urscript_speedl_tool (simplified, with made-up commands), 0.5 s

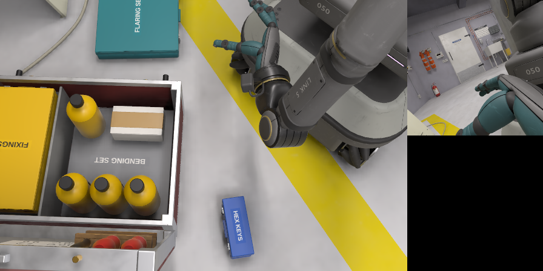R 57 664 471, -71 21 67, 64 -21 74, 81, tips 13 -10 103, 18 89 104, 3 90 105. Camera 1047, 0 93 36, 100 0 0

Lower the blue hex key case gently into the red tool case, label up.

speedl(in_tool([-0.023, -0.003, -0.001, -0.01, 0.14, 0.33]), a=5)
rq_move(0)
set_thumb([0.000, 0.000, 0.000])
set_index([0.000, 0.000, 0.000])
set_middle([0.000, 0.000, 0.000])
